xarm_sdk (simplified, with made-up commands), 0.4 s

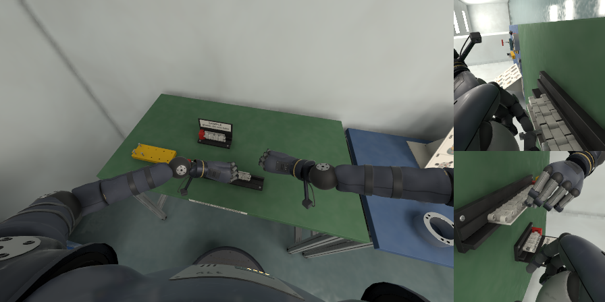R 499 -116 106, 76 6 -64, -7 100 0, 25, tips 15 19 124, 15 74 125, 7 44 74, -10 40 66, -22 39 59. L 464 25 63, 70 -41 -58, 46 89 -8, 0, tips 18 -37 106, 19 -52 108, 7 -44 67, -10 -41 61, -21 -40 55. Base. Head 7 54. Camera 123 8 651, 59 7 -81, 12 -99 0
right.set_servo_cartesian([499.0, -116.0, 105.8, -180.0, 50.1, -175.8])
right.set_gripper_position(221)
right.move_thumb(14.8, 19.1, 124.4)
right.move_index(15.1, 74.3, 125.5)
right.move_middle(6.7, 43.9, 73.6)
right.move_ring(-9.9, 40.2, 65.7)
right.move_little(-21.6, 39.4, 59.4)
left.set_servo_cartesian([464.1, 24.8, 62.7, -172.5, 54.1, 158.9])
left.set_gripper_position(0)
left.move_thumb(18.3, -37.1, 106.3)
left.move_index(19.0, -52.0, 108.1)
left.move_middle(6.5, -44.3, 67.0)
left.move_ring(-10.3, -41.4, 60.5)
left.move_little(-21.2, -40.0, 54.9)
base.move(0.0, 0.0, 0.0)
head.move(6.6, 53.6)

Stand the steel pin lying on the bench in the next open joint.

right.set_servo_cartesian([499.2, -116.2, 105.6, -180.0, 50.1, -175.8])
right.move_thumb(14.7, 19.4, 124.4)
right.move_index(15.0, 75.0, 125.6)
right.move_middle(6.7, 43.8, 72.8)
right.move_ring(-9.9, 40.3, 65.2)
right.move_little(-21.4, 39.4, 59.4)
left.set_servo_cartesian([463.6, 24.8, 60.6, -172.4, 54.1, 158.9])
left.move_thumb(18.3, -38.1, 106.3)
left.move_index(19.0, -51.1, 107.1)
left.move_middle(6.3, -44.4, 66.9)
left.move_ring(-10.4, -41.5, 60.5)
left.move_little(-20.7, -40.0, 55.0)
